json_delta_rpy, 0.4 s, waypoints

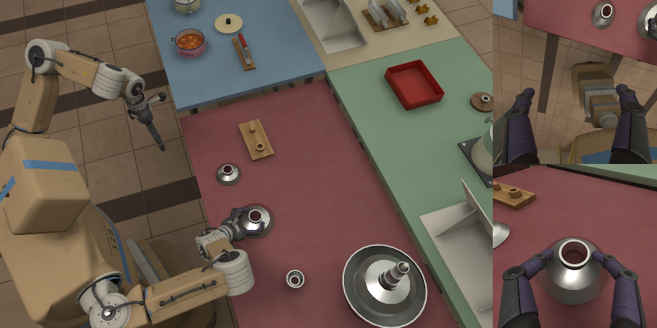R 520 -162 803, 84 11 -54, 13 -99 0, 61, tips 0 -42 146, 0 35 147. L 374 187 1073, 2 0 -100, -3 -100 0, 126, tips 0 75 146, 0 -74 147. Base. Camera 207 -609 2153, 27 41 -87, 80 -60 -3

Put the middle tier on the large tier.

{"right": {"position": {"x": 2.6, "y": 0.4, "z": -1.5}, "rotation": {"roll": 0.1, "pitch": 0.0, "yaw": 0.1}, "grip": 0.24, "thumb": {"thumb_x": 0.0, "thumb_y": 13.5, "thumb_z": -0.4}, "index": {"index_x": 0.0, "index_y": -8.8, "index_z": -0.9}}, "left": {"position": {"x": 0.0, "y": 0.0, "z": -0.1}, "rotation": {"roll": 0.0, "pitch": 0.1, "yaw": 0.0}}, "base": {"forward": -0.1, "left": -0.1, "turn_left": 0.0}}
